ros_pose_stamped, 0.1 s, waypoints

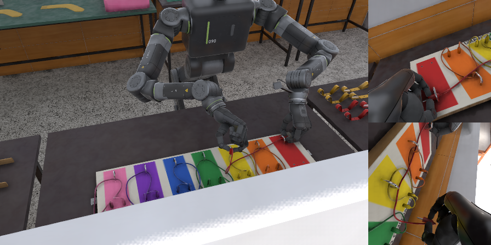R 700 -183 109, 79 -37 -50, 42 91 0, 0, tips 18 35 106, 19 56 108, 7 45 67, -10 42 59, -22 41 53. L 618 69 23, 2 -34 -94, -100 -7 0, 0, tips 17 -36 106, 19 -56 108, 6 -45 63, -10 -43 56, -22 -42 51. Base. Camera 1248 -473 748, -74 19 -65, 26 97 -1
right_pose: {position: {x: 0.6997, y: -0.1827, z: 0.1092}, orientation: {x: 0.186, y: 0.845, z: -0.108, w: 0.490}}
right_gripper: {position: 0.0003}
right_thumb: {thumb_x: 0.0183, thumb_y: 0.0347, thumb_z: 0.1063}
right_index: {index_x: 0.0191, index_y: 0.0556, index_z: 0.1076}
right_middle: {middle_x: 0.0065, middle_y: 0.0445, middle_z: 0.0667}
right_ring: {ring_x: -0.0099, ring_y: 0.0421, ring_z: 0.0590}
right_little: {little_x: -0.0217, little_y: 0.0406, little_z: 0.0529}
left_pose: {position: {x: 0.6179, y: 0.0689, z: 0.0230}, orientation: {x: 0.720, y: -0.672, z: 0.126, w: 0.121}}
left_gripper: {position: 0.0000}
left_thumb: {thumb_x: 0.0174, thumb_y: -0.0356, thumb_z: 0.1062}
left_index: {index_x: 0.0191, index_y: -0.0557, index_z: 0.1082}
left_middle: {middle_x: 0.0063, middle_y: -0.0452, middle_z: 0.0628}
left_ring: {ring_x: -0.0099, ring_y: -0.0431, ring_z: 0.0559}
left_little: {little_x: -0.0218, little_y: -0.0418, little_z: 0.0508}
base: {forward: 0.0000, left: 0.0000, turn_left: 0.000}

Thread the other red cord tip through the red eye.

right_pose: {position: {x: 0.6999, y: -0.1831, z: 0.1083}, orientation: {x: 0.186, y: 0.845, z: -0.109, w: 0.489}}
right_gripper: {position: 0.0000}
right_thumb: {thumb_x: 0.0184, thumb_y: 0.0371, thumb_z: 0.1053}
right_index: {index_x: 0.0196, index_y: 0.0526, index_z: 0.1057}
right_middle: {middle_x: 0.0066, middle_y: 0.0445, middle_z: 0.0668}
right_ring: {ring_x: -0.0099, ring_y: 0.0421, ring_z: 0.0591}
right_little: {little_x: -0.0214, little_y: 0.0406, little_z: 0.0529}
left_pose: {position: {x: 0.6198, y: 0.0745, z: 0.0236}, orientation: {x: 0.721, y: -0.672, z: 0.123, w: 0.118}}
left_thumb: {thumb_x: 0.0179, thumb_y: -0.0405, thumb_z: 0.1039}
left_index: {index_x: 0.0200, index_y: -0.0499, index_z: 0.1051}
left_middle: {middle_x: 0.0063, middle_y: -0.0449, middle_z: 0.0627}
left_ring: {ring_x: -0.0102, ring_y: -0.0425, ring_z: 0.0561}
left_little: {little_x: -0.0214, little_y: -0.0418, little_z: 0.0507}
base: {forward: 0.0001, left: 0.0007, turn_left: 0.000}
